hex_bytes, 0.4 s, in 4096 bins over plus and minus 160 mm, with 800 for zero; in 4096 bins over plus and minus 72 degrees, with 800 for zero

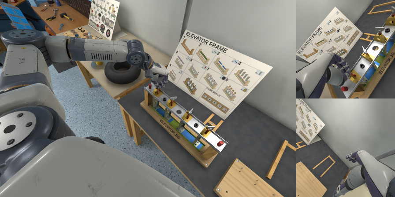R 580 144 -54, 0 100 0, 56 0 83, 96, tips 15 -12 123, 21 106 124, 4 106 125, -13 107 122, -28 104 102. L 53 473 455, -1 100 0, -94 -1 -33, 0, tips 16 -41 122, 23 -58 125, 6 -53 123, -10 -40 64, -21 -39 57. Base. Camera 701, 0 79 62, 100 0 0

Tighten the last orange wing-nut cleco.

8008008008008008000008008008008008008008008008008008008008008008007FC7FD7F97FF7F5B97FFF7E387785980D7D381E8027E28228018017DD8097F97EC800800800
